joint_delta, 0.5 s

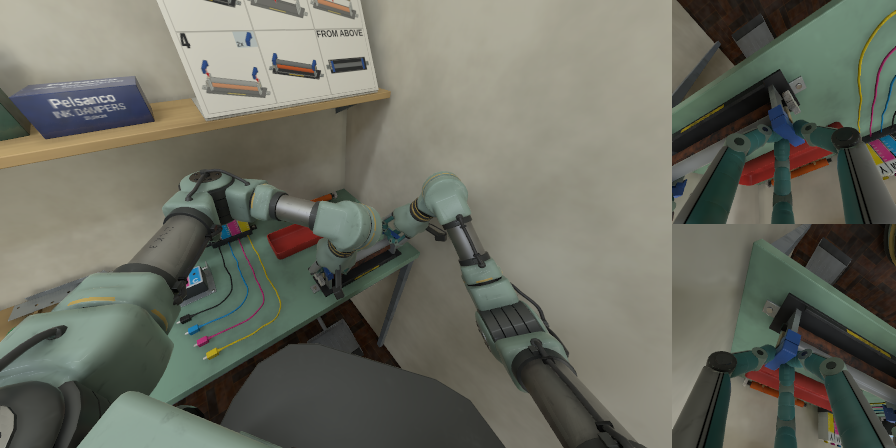R joints 54 5 -33 85 83 -124 -52, 616 -12 78, 30 33 -89, -73 68 1, 10, tips 0 -19 146, 6 8 145, -7 8 142. L joints 84 26 -92 121 122 -139 105, 450 140 81, 27 30 -91, -75 66 0, 9, tips 0 20 146, 6 -6 146, -6 -6 142. Torso joints 337. Base. Head 16 42. Camera 106 21 559, 71 20 -67, 27 -96 0

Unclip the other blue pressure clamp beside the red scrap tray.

R574409501341421573428490t500511495i496487496m498491499 L521603505604521494502491t500486494i493513494m498509499 T502 B500500500
